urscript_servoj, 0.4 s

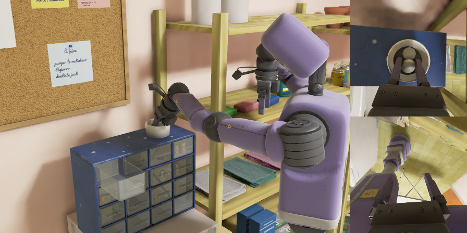R joints 105 70 -57 138 -50 115 -101, 184 -197 421, 0 0 -100, 0 -100 0, 68. L joints 80 -20 -39 35 29 -69 11, 523 -124 341, 55 -32 -77, -50 -87 0, 29. Torso joints 552. Camera -44 994 779, 39 -87 -31, -91 -41 -1
servoj([1.8303, 1.2215, -0.9914, 2.4100, -0.8673, 2.0058, -1.7677]) # right
rq_move(0) # right
servoj([1.3960, -0.3490, -0.6846, 0.6049, 0.5125, -1.1961, 0.1861]) # left
rq_move(145) # left
set_torso([0.552])

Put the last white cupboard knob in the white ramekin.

servoj([1.8297, 1.2199, -0.9922, 2.4088, -0.8687, 2.0059, -1.7678]) # right
servoj([1.3799, -0.3517, -0.6883, 0.5863, 0.5020, -1.1378, 0.1821]) # left
rq_move(180) # left
